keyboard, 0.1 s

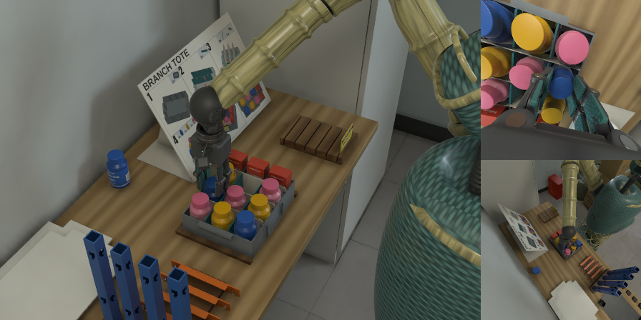R -76 1083 1117, 0 100 0, -88 0 48, 38. Base. Camera 1187, -1 67 74, 100 1 0

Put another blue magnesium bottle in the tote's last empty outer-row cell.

> z15
